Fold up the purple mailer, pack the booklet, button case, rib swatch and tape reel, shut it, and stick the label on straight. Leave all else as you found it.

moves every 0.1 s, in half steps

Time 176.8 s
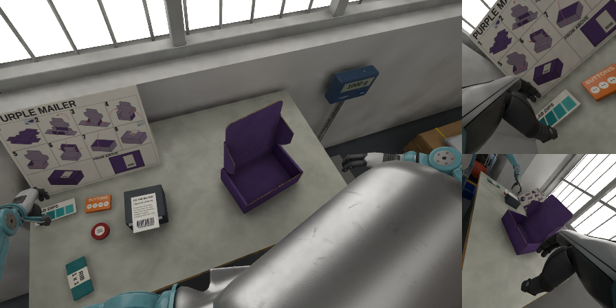C559 R608680344477597510412474539066t515506625i521587626m504587625e666616270 L366705321499600502538502408072t515496625i521409625m504409625e403635235

L504558523i500501500
L503556510
L501542503
L500522500
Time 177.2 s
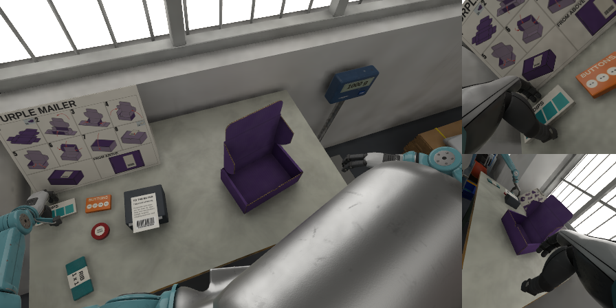C559 R608680344477597510412474539066t515506625i521587626m504587625e666616270 L366716324499600503538503408071t515496625i521410625m504410625e406643240

hold
hold
Lt500496500i500505500m500505500
Lt500490500i500511500m500511500
Lt500489500i500512500m500512500
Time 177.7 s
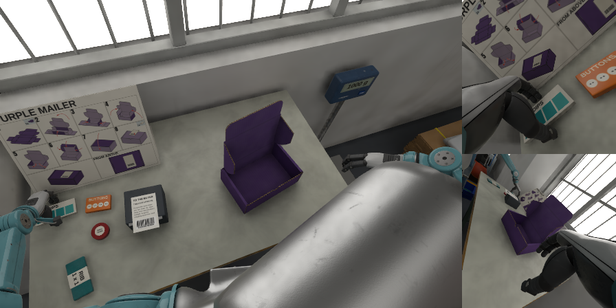C559 R608680344477597510412474539066t515506625i521587626m504587625e666616270 L366716324499600502538503408066t515495625i521415625m504414625e406643241

Lt500489500i500512500m500512500
Lt500489500i500506500m500510500
Lt500501500i501500500m500502500
Lt500493499i500504499
Lt501485498i500509498m500503498
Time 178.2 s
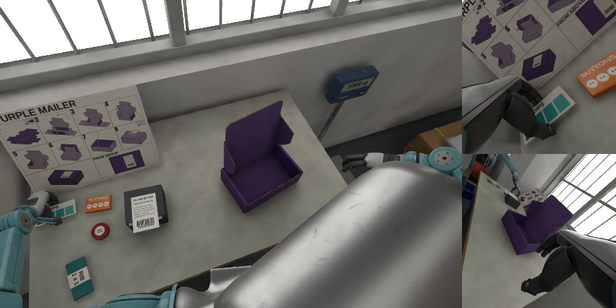C559 R608680344477597510412474539066t515506625i521587626m504587625e666616270 L366716324499600502538503408052t515491624i521424625m504423626e406643241

Lt501477497i499513498m500506498
hold
L500488500t501476497i499515498m500508499
L500456500i500515497
L499430502t502477497m501509498
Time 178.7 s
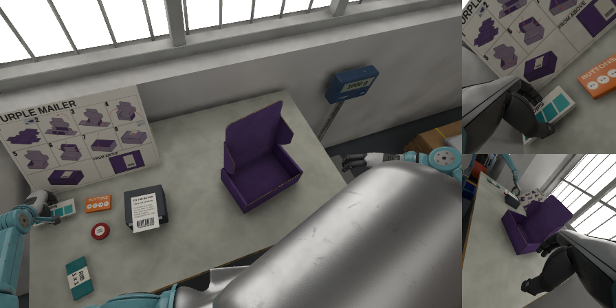C559 R608680344477597510412474539066t515506625i521587626m504587625e666616270 L366712324499600503538503408050t515489624i521424626m504424626e405641239

L500420500
L500422500
L502422501
L502438501
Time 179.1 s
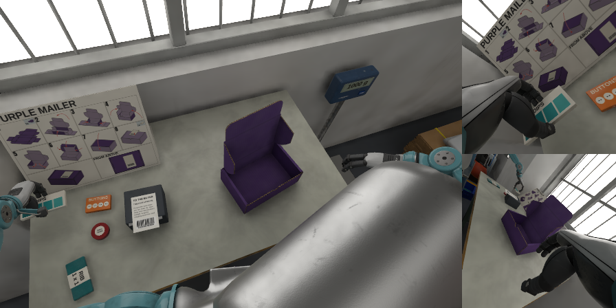C559 R608680344477597510412474539066t515506625i521587626m504587625e666616270 L366695324499600503538503408050t515489624i522425625m504424625e401630235

L502468501
hold
hold
hold
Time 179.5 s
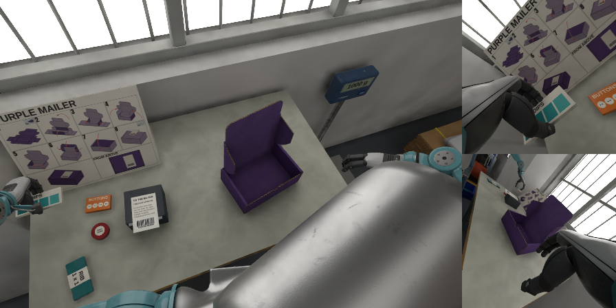C559 R608680344477597510412474539066t515506625i521587626m504587625e666616270 L366692324499600503538503408050t515489624i522425625m505424625e401628234

L541486510
L582474520
L601470521500502500500
L601470523
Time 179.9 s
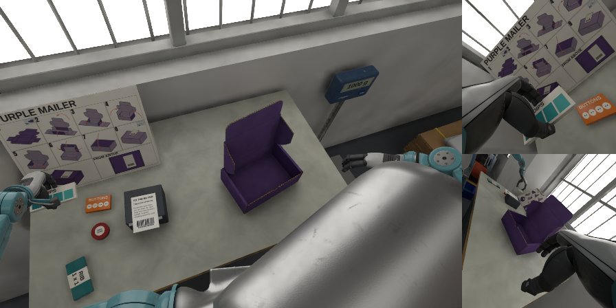C559 R608680344477597510412474539066t515506625i521587626m504587625e666616270 L380687327499600503538503407050t515489624i522425625m505424625e401628232

L601470523e496488511
L600470525500502500500
L600470525500504500500
L600470525499504497500
